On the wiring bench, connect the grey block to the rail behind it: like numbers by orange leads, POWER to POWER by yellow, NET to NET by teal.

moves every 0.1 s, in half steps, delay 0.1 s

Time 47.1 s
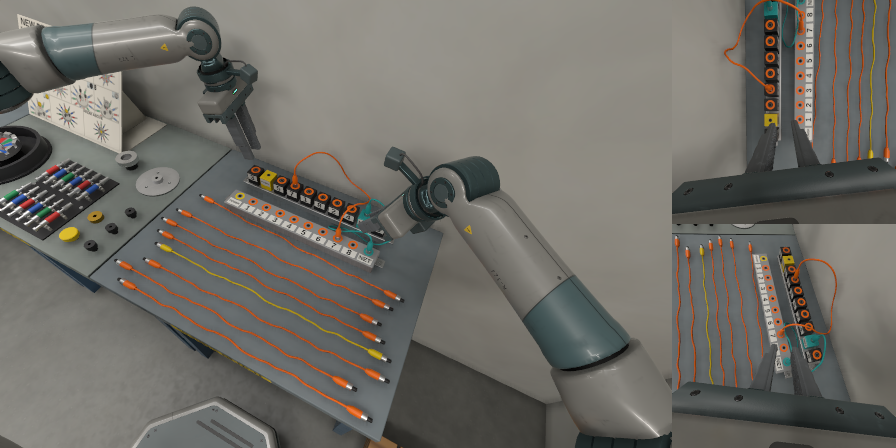C552 R529627349471587539570492571025e579580244 L458626400519598501470507405027e367567367

R541514452471490467500e491468533 L421512493515506546500
R541514452469488468500 L421512493515506546500
R542512454469488468500 L421512493514508544500
R542512454471490467500 L421512493514508544500
R540520454472490469500 L426520493516508543500
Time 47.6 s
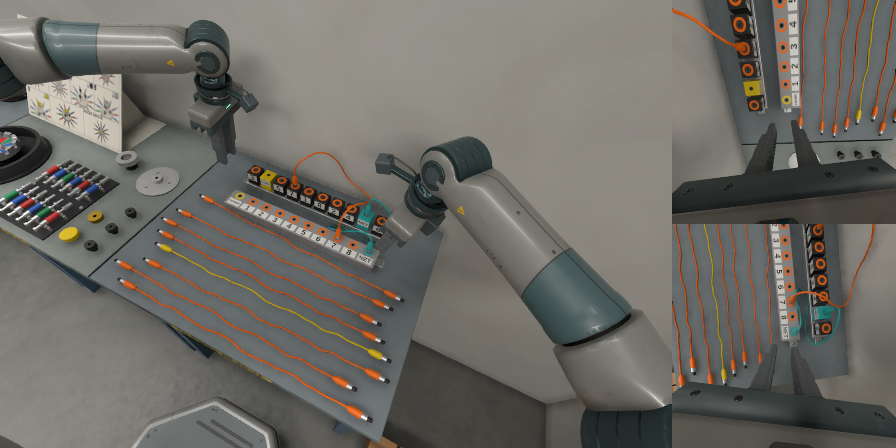C552 R539630339490598518562492578025e578573249 L442629399487598512463506407027e369561367

R538532458472490469500 L430532493517506545500e535486499
R533552462472490469500 L439550493516506543500e548492499
R528570469473490471500 L449568495513506542500e555508499
R521590475476490472500 L458588495513506541500
R519602480476490474500 L464604495513506538500
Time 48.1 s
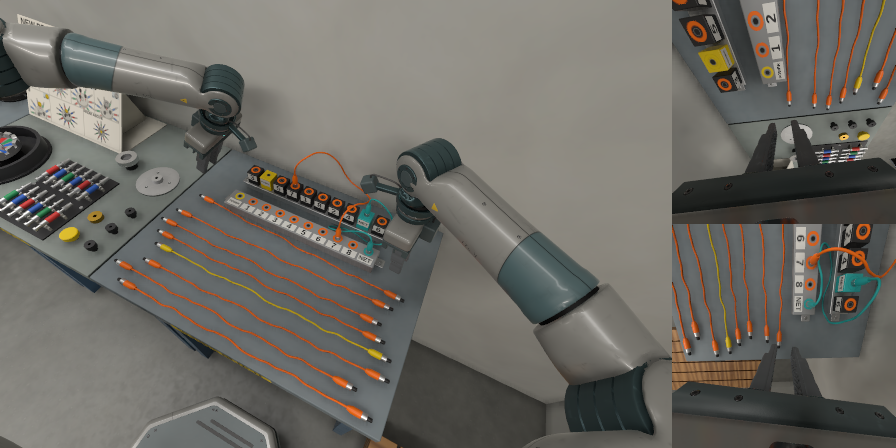C552 R546639331511599499555495584025e575572255 L428638398458587524457504410027e375559367

R512602483479492474500 L473602495514506533500
R509588487483492479500 L480590494511506528500
R506564490488494484500 L485564496508504521500
R504542494493496490500 L489542496504504514500
R500522496496498495500 L495522498
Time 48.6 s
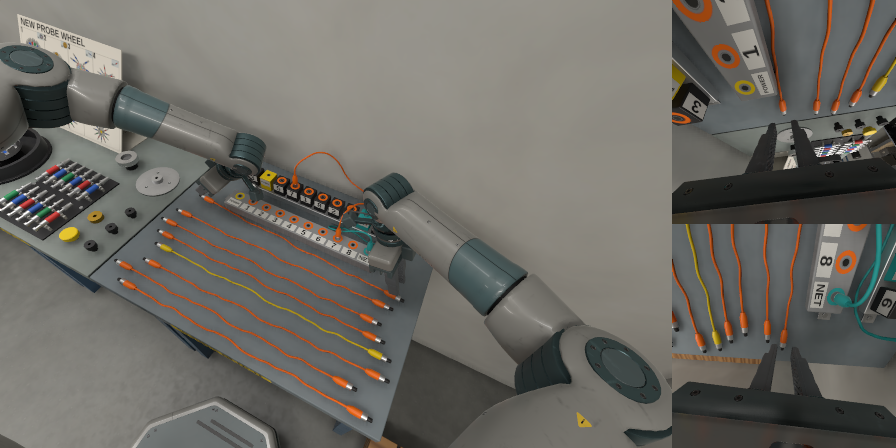C552 R550659328528595485549499587025e570580263 L423658397440573532453500412027e387571366

L496510497
hold
R499498498
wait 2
R499508498 L499508498
R499518498 L497518499
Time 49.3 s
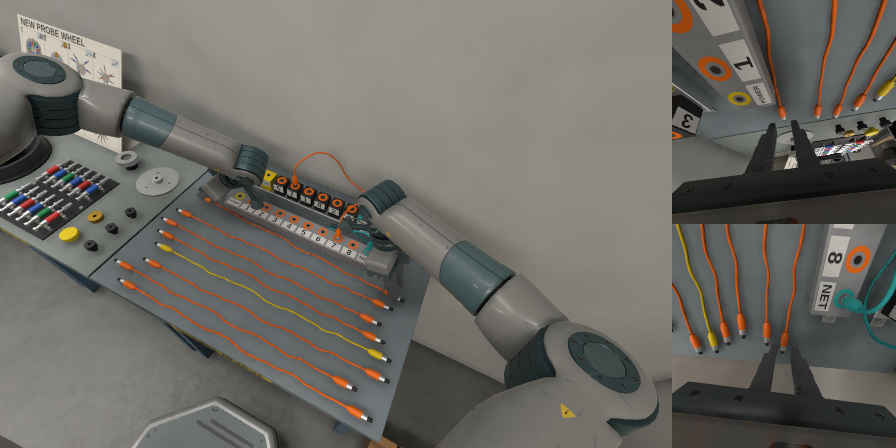C552 R550662328530594484548500588025e569582264 L422660397438571534452500412027e388574365

R499530498499500498500 L497532499
R499534498 L497536499502502499500
R499532498 L497532499
R498524496 L497524499
R497512499
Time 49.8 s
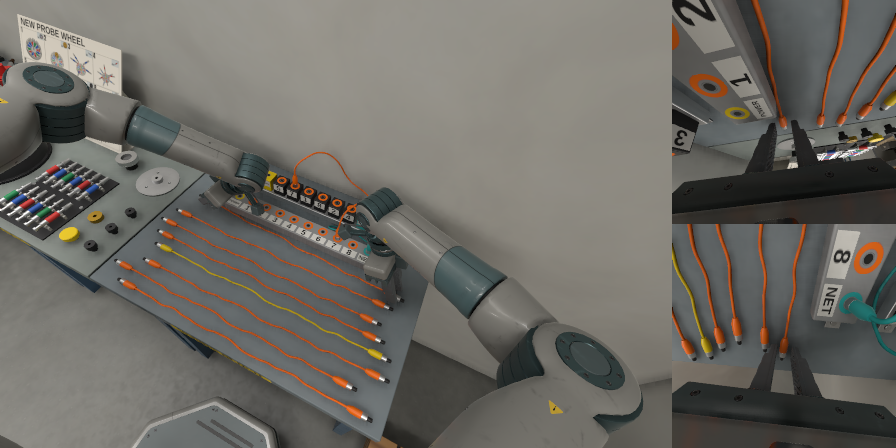C552 R550667328530594483548500587025e568585265 L422666397438571534451500413027e389577365

R497504499
hold
R497500499500500500475 L499500498500500500473
hold
hold
